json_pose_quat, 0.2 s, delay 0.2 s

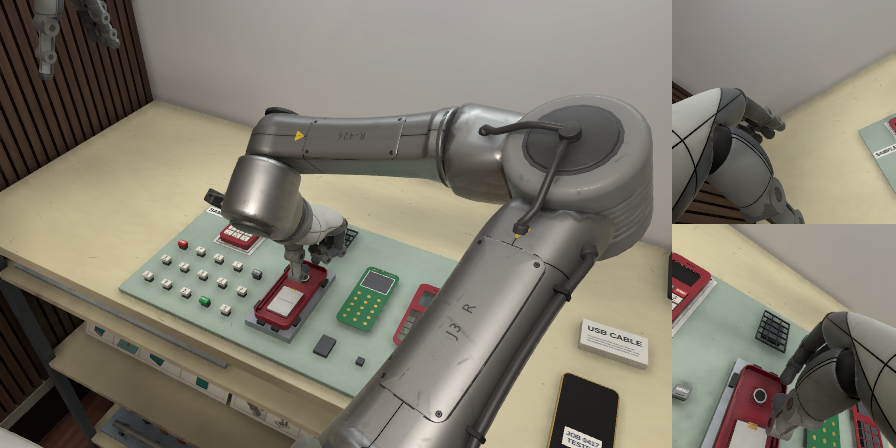R 560 -91 55, 0 0 -100, 95 -31 0, 3, tips 17 36 122, 18 65 124, 7 47 80, -11 44 71. L 595 263 323, 0 0 -100, -100 0 0, 104, tips 9 10 133, 25 -112 135, 7 -113 135, -11 -113 131. Camera 25 -299 628, 73 23 -65, 32 -95 2
{"right": {"position": [0.560, -0.091, 0.055], "rotation": [0.001, -0.810, -0.586, 0.001], "gripper": 0.003, "thumb": [0.017, 0.036, 0.122], "index": [0.018, 0.065, 0.124], "middle": [0.007, 0.047, 0.080], "ring": [-0.011, 0.044, 0.071]}, "left": {"position": [0.595, 0.263, 0.323], "rotation": [0.001, 0.707, -0.707, -0.001], "gripper": 0.104, "thumb": [0.009, 0.010, 0.133], "index": [0.025, -0.112, 0.135], "middle": [0.007, -0.113, 0.135], "ring": [-0.011, -0.113, 0.131]}}

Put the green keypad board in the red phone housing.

{"right": {"position": [0.556, -0.106, 0.056], "rotation": [0.001, -0.872, -0.489, 0.001], "index": [0.018, 0.065, 0.123], "middle": [0.007, 0.047, 0.079]}}
